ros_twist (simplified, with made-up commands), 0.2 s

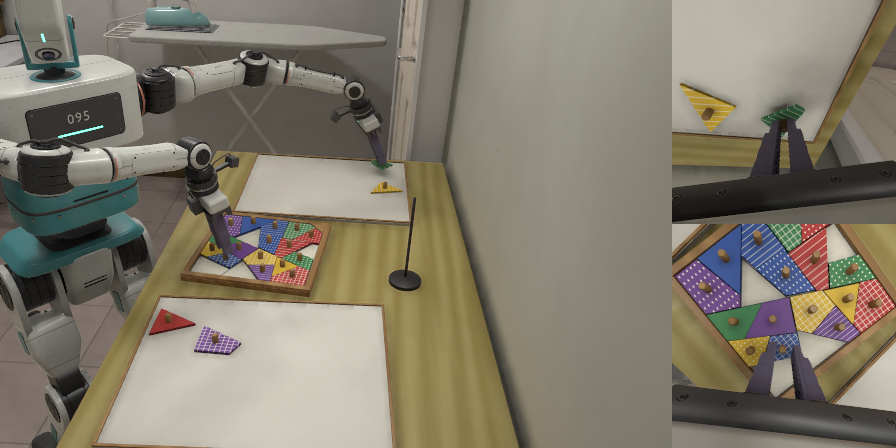R 357 204 60, 4 22 -98, 98 -18 0, 24. L 265 879 58, 21 35 -91, -86 51 0, 12. Base. Camera 1366 -478 832, -59 63 -51, 71 70 4

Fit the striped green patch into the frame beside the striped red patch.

right_twist: {linear: {x: 0.058, y: -0.050, z: 0.068}, angular: {x: 0.00, y: 0.00, z: 0.00}}
right_gripper: {position: 0.024}
left_twist: {linear: {x: 0.054, y: -0.130, z: 0.080}, angular: {x: 0.00, y: 0.00, z: -0.36}}
left_gripper: {position: 0.000}
cmd_vel: {linear: {x: 0.000, y: 0.000}, angular: {z: 0.00}}
